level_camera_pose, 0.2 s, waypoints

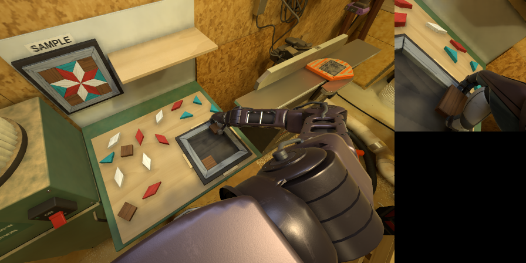R 94 669 444, 0 100 0, -53 0 85, 48, tips 12 7 105, 20 68 105, 5 69 105, -9 35 47, -18 35 43. Base. Head -32 58. Camera 727, 0 85 53, 100 0 0
R523667361500600500447500585048t500500500i500500500m500500500r500500500l500500500 B500500500 E500500

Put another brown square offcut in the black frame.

R523668361500600500448500585034t502518498i500491499m500492498
